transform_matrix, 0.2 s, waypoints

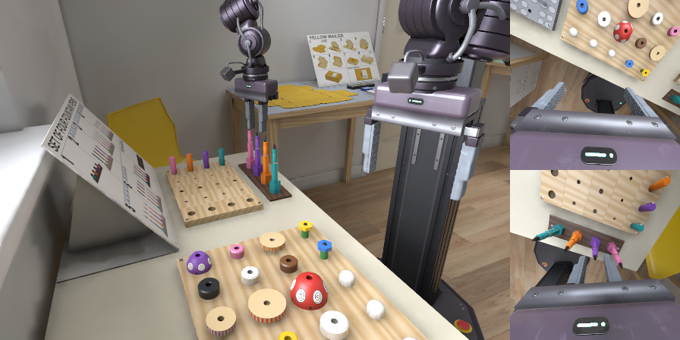R 267 -325 869, 1 0 -100, 4 -100 0, 31. L 420 143 928, 0 0 -100, 0 -100 0, 110. Camera 856 304 1133, -61 -67 -42, -73 69 -3
right matrix: 0.999 0.044 0.009 0.267 0.044 -0.999 0.003 -0.325 0.009 -0.003 -1.000 0.869; gripper: 0.031
left matrix: 1.000 0.000 -0.002 0.420 0.000 -1.000 0.002 0.143 -0.002 -0.002 -1.000 0.928; gripper: 0.110

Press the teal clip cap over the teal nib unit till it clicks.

right matrix: 0.999 0.044 0.007 0.274 0.044 -0.999 0.003 -0.344 0.007 -0.002 -1.000 0.889
left matrix: 1.000 0.002 -0.002 0.420 0.002 -1.000 0.001 0.143 -0.002 -0.001 -1.000 0.928
